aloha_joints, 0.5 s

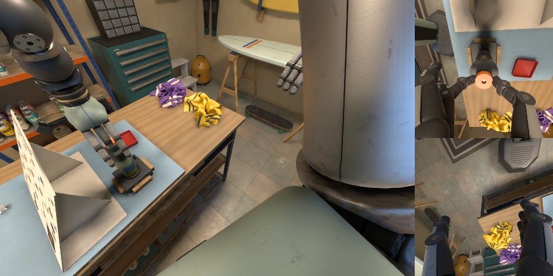R joints 150 -10 99 108 70 56 76, 347 -502 362, 0 0 -100, 0 100 0, 126, tips 0 -75 145, 23 74 147, 0 74 147, -23 74 147. L joints 131 16 -117 97 -72 38 0, 521 72 236, 0 0 -100, 97 23 0, 26, tips 0 23 144, 23 -82 143, 0 -20 146, -23 -81 144. Torso joints 724. Base. Camera 122 -40 578, 57 -33 -75, -50 -87 0
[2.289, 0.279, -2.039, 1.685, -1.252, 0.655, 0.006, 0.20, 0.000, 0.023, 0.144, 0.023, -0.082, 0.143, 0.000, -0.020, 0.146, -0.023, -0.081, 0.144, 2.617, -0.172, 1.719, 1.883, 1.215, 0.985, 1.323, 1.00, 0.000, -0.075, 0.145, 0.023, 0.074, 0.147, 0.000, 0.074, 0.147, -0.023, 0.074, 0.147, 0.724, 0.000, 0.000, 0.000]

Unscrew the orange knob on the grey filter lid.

[2.290, 0.268, -2.045, 1.676, -1.250, 0.659, 1.193, 0.09, 0.000, 0.008, 0.139, 0.023, -0.078, 0.145, 0.000, 0.005, 0.136, -0.023, -0.078, 0.145, 2.615, -0.171, 1.721, 1.882, 1.214, 0.984, 1.324, 1.00, 0.000, -0.075, 0.145, 0.023, 0.074, 0.147, 0.000, 0.074, 0.147, -0.023, 0.074, 0.147, 0.724, 0.000, 0.000, 0.000]
